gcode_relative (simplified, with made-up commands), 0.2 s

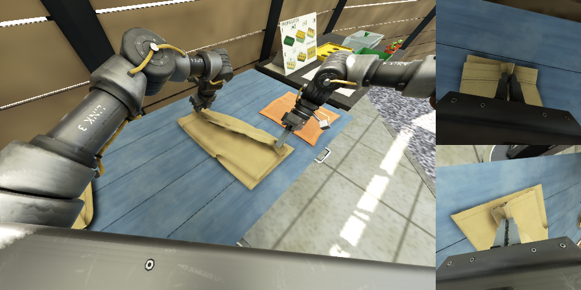R 497 -202 870, -39 37 -84, -59 61 54, 4. L 699 155 852, 29 37 -88, 70 -71 -7, 6. Base. Head 5 52. Camera 125 7 1312, 61 5 -79, 9 -100 0

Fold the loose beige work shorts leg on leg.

T1 G91 G1 X-10.9 Y11.9 Z26.4 A-1.2 B-1.0 C0.5 S5.5
T2 G91 G1 X-6.6 Y6.7 Z13.4 A0.2 B0.2 C0.0 S6.7
